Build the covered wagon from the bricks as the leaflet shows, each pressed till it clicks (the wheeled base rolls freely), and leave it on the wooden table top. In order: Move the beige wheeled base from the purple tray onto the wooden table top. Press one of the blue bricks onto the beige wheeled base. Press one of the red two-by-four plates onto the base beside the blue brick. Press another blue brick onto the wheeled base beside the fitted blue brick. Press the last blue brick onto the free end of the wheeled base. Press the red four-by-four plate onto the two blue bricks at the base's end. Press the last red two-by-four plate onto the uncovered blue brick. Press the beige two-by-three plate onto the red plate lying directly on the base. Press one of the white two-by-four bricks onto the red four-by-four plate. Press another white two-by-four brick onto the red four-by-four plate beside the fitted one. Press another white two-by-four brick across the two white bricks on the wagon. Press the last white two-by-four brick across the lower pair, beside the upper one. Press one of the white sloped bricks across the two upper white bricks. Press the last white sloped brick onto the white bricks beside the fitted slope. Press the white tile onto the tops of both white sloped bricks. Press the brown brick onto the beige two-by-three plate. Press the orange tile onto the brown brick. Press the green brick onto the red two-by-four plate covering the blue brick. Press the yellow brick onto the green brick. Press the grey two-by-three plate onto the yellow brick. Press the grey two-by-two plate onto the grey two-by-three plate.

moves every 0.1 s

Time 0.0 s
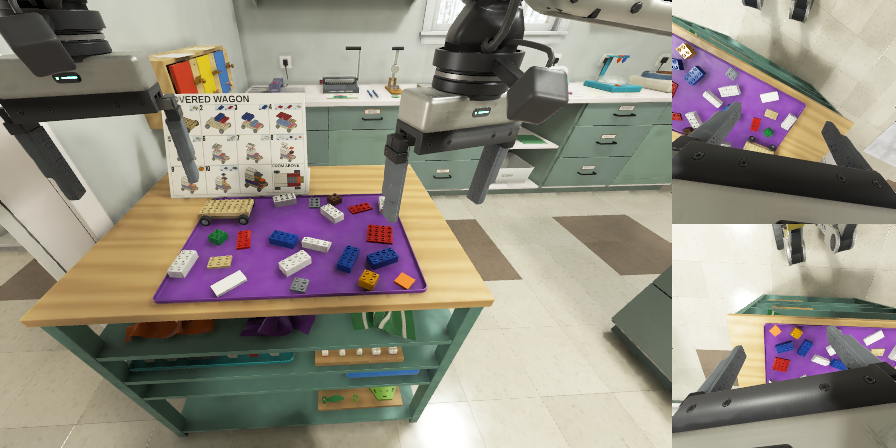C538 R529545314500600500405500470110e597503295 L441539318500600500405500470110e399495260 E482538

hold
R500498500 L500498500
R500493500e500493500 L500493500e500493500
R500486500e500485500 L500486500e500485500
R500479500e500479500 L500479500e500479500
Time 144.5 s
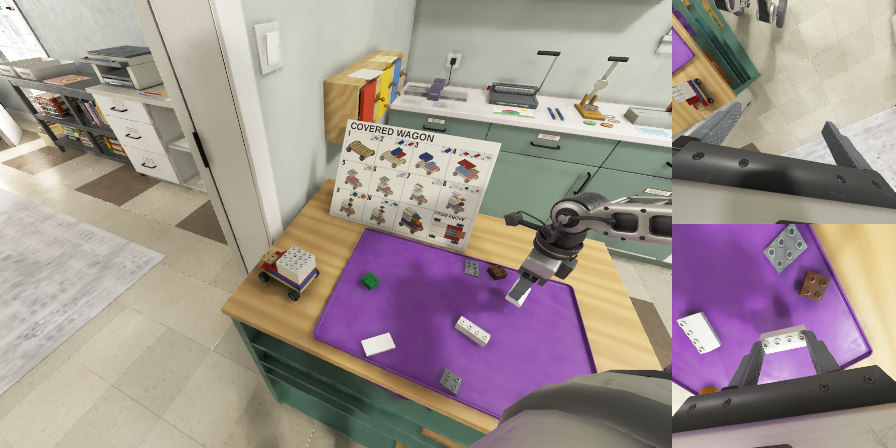C543 R600624332500600500576499565056e619532274 L399537273500600500408500461110e375507210 E476542

R446490505500516500500
R446490505500516500500
R446490505499516500500
R446490504500516501500
R446490505500516501500
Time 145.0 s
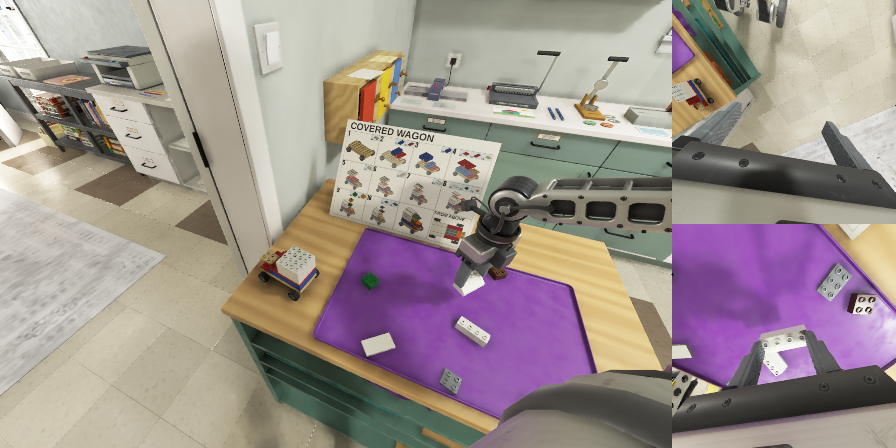C543 R573619335501600500590499543056e614534286 L399537273500600500408500461110e375507210 E476542

R446490505500516500500
R446490505500516500500e477501534
R446490504500516500500
R447490504500516500500
R446490504500515501500
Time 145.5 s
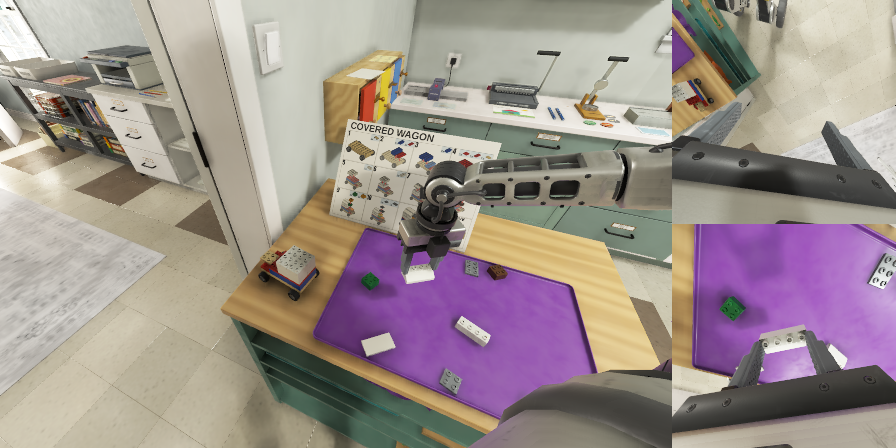C543 R542613338501600500599499512056e600535304 L399537273500600500408500461110e375507210 E476542

R446490505500515501500
R446490505500516500500
R447490505500516500500e456498527
R446490505500516500500
R446490505500515500500
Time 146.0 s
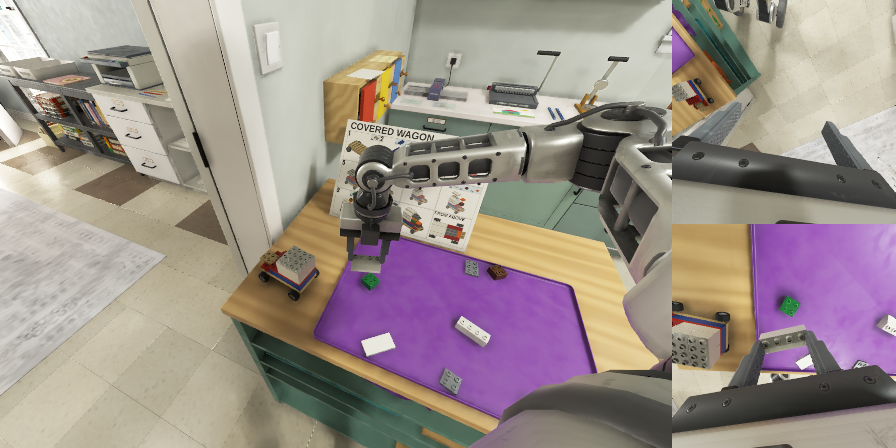C543 R516609341500600500599500487056e579535319 L399537273500600500408500461110e375507210 E476542

R446490504500515501500
R447490504501515501500
R448491504500516500500
R451494504500516500500
R457498504500515500500
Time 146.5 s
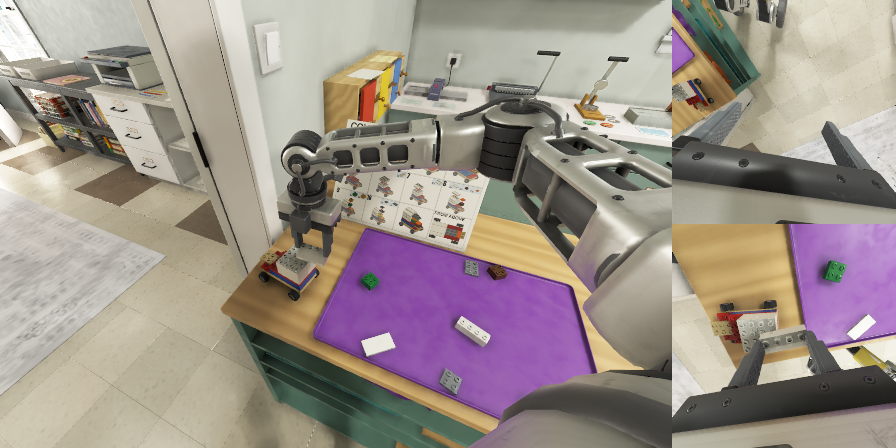C543 R487604344500600499591499459056e553535326 L399537273500600500408500461110e375507210 E476542

R467504503501512501500
R477509502501509501500
R488511501500505500500
R496509501
R500505501
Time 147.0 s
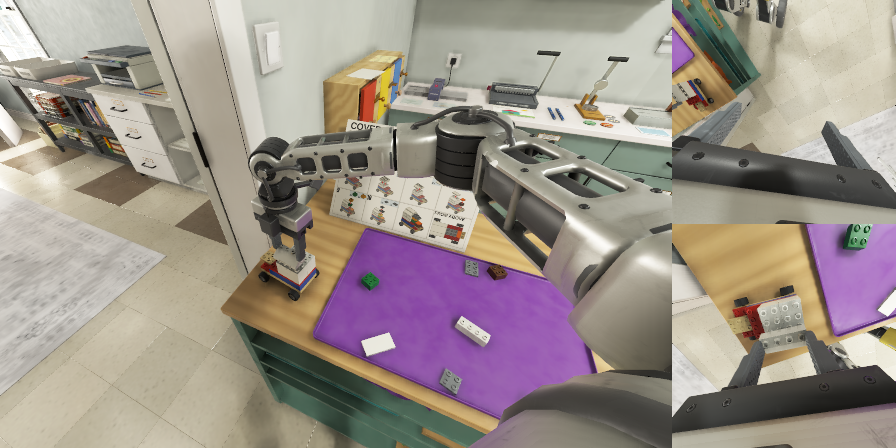C543 R474607345500600500583500444056e542538326 L399537273500600500408500461110e375507210 E476542

hold
R500500500
hold
hold
R502502500501500501500
R503503499
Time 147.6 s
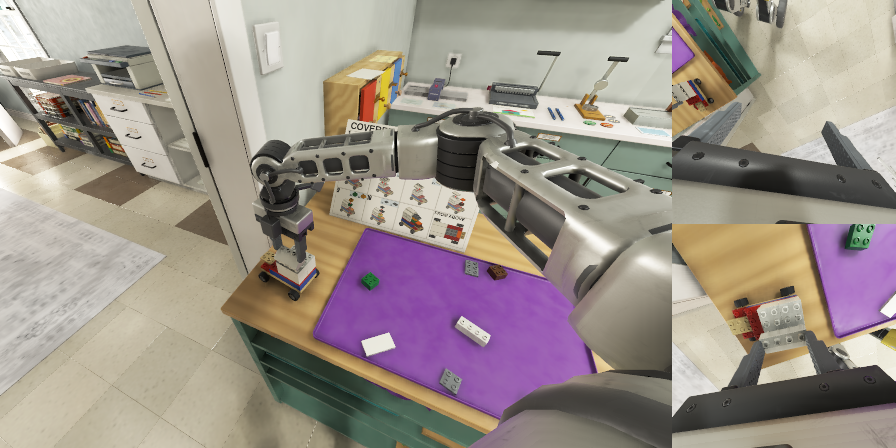C543 R474608345500600501583501444056e542539326 L399537273500600500408500461110e375507210 E476542

R502504499
R500503500
R500503500
R500504500
R500507499
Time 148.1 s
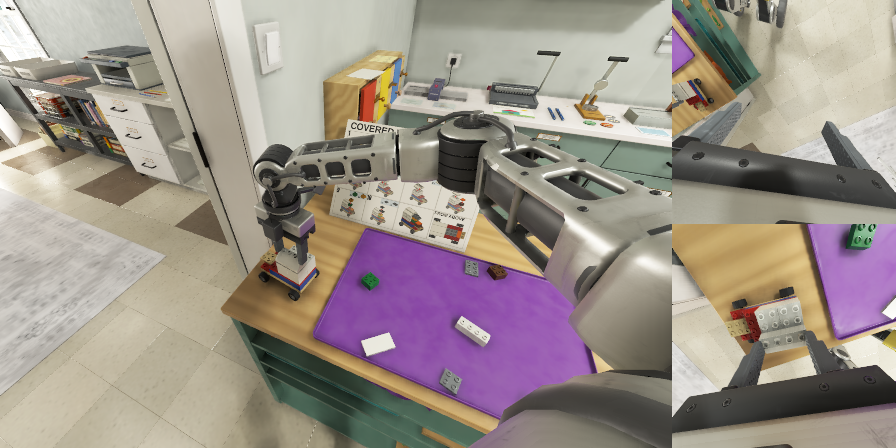C543 R475610345499600501583501444056e543539326 L399537273500600500408500461110e375507210 E476542

R501510498499500499500
R503515497
R503517497
R503519496498500499500
R503521496
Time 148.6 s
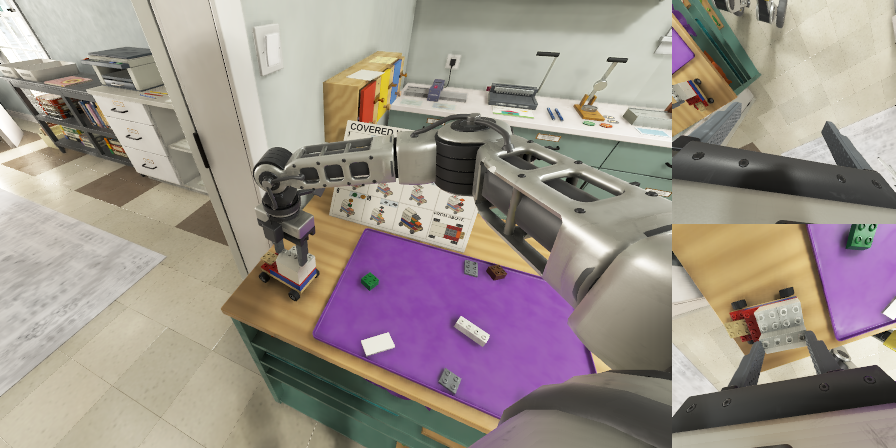C542 R474611346500600501583501444056e542540326 L399537273500600500408500461110e374507211 E476542

R503522496
hold
hold
hold
R502511498498500499500
R500502499499500500511e502496500
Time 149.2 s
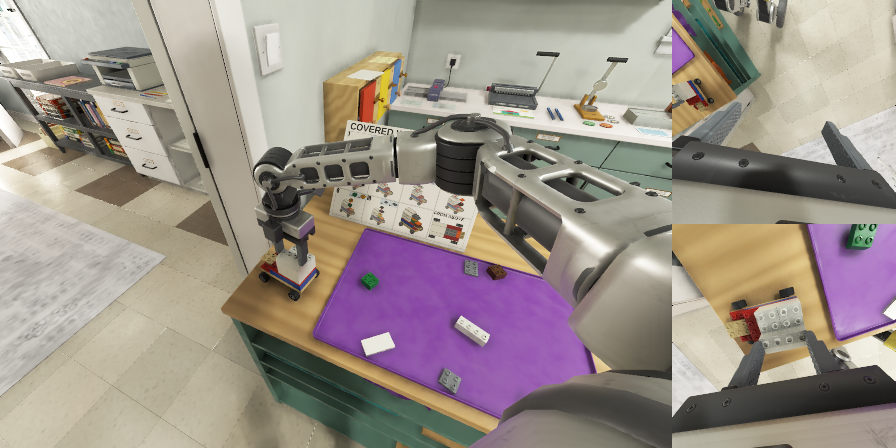C542 R474611346500600501583501444056e542540326 L399537273500600500408500461110e374507211 E476542

R499500500
R500500500500500500500
hold
R500498500
R500486500
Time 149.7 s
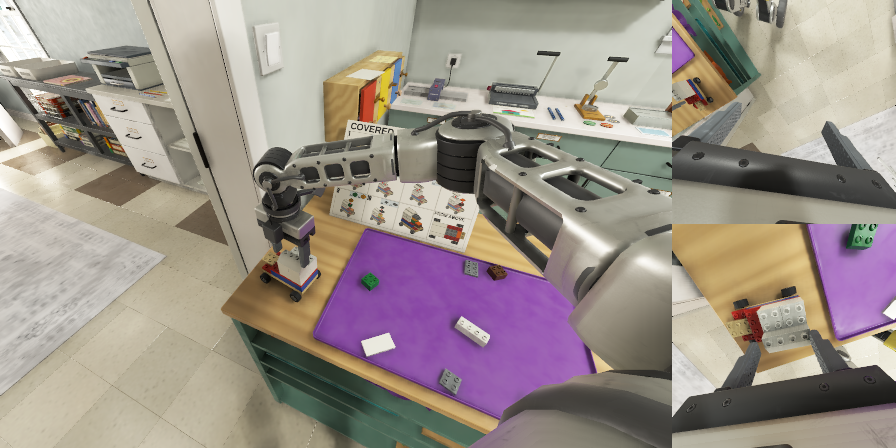C543 R475611345500600501583501444067e542539326 L399537273500600500408500461110e375507210 E476542

R504474499500500500495
R519474494500501500500
R535481489
R545495487499502500500
R549507485499503500500
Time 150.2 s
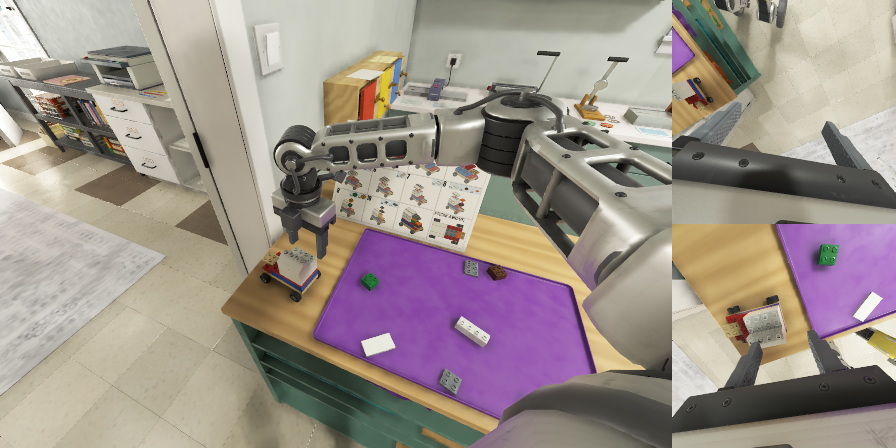C543 R487601341499600501582501442062e557534326 L399537273500600500408500461110e375507210 E476542

R550514484499503500500
R550515485500503500500
R550516485500503499500
R550516485500503499500
R550516485499503500500
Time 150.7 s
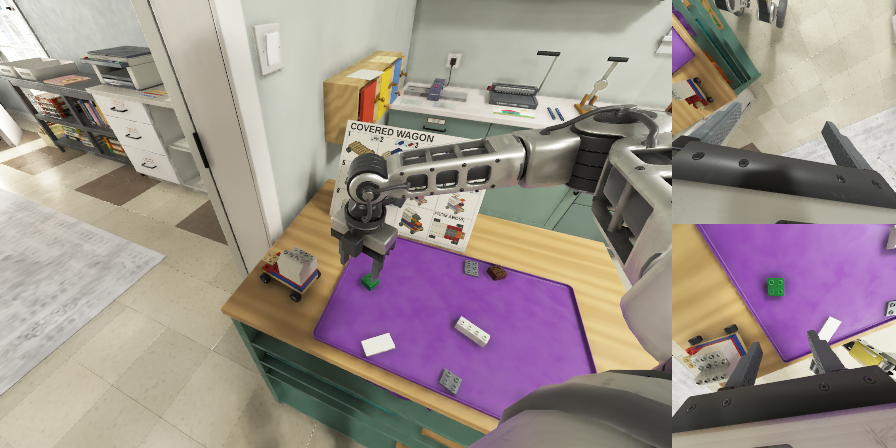C543 R514609332500600501578501438062e583536317 L399537273500600500408500461110e375507210 E476542

R549515485499503500500
R549516485
R549516485500502499500
R550516485500503500500
R550515485500503500500
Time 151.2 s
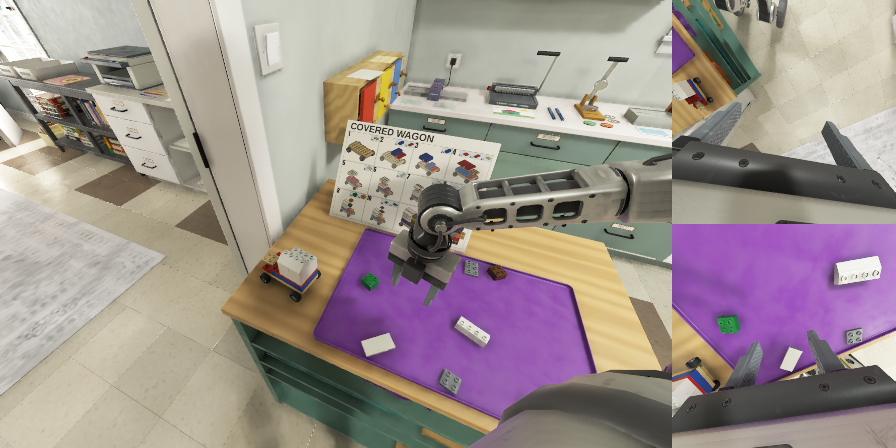C543 R540617324499600500575501434062e604537300 L399537273500600500408500461110e375507210 E476542

R549515485500503500500
R549516485500503499500
R548517485500503499500
R545517487500503500500
R535517490499503500500e510496476
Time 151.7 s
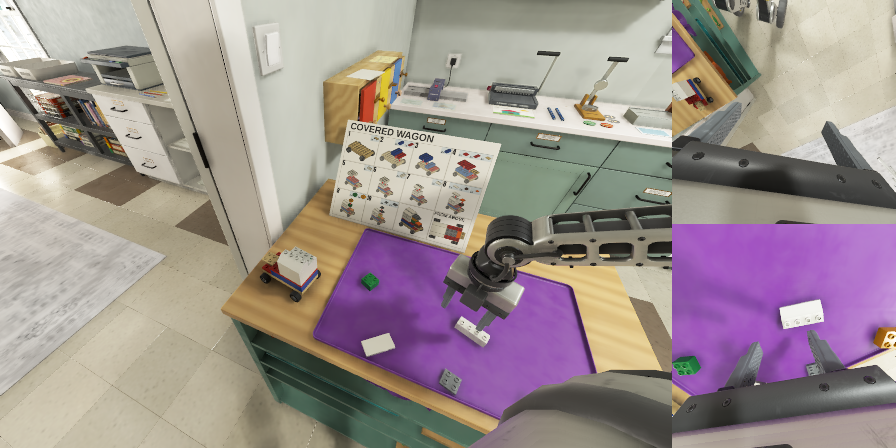C543 R566626315500600501571501430062e616533280 L399537273500600500408500461110e375507210 E476542

R523515493e504499487
R511509497e501500495
Re500499499
R500500500
hold
